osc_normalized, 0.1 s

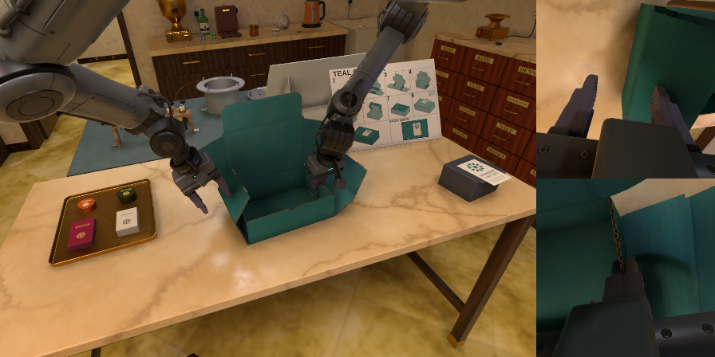R 261 -128 853, 36 -14 -92, -35 -94 0, 2. L 355 160 908, -13 -34 -93, -33 -87 36, 60. Base. Camera -209 485 1402, 61 -55 -57, -69 -72 -4

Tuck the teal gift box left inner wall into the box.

[0.000, 0.000, 0.000, 0.000, 0.000, 0.000, 1.00, -0.027, -0.070, -0.017, 0.000, 0.000, 0.000, -0.28, 0.000, 0.000, 0.000]
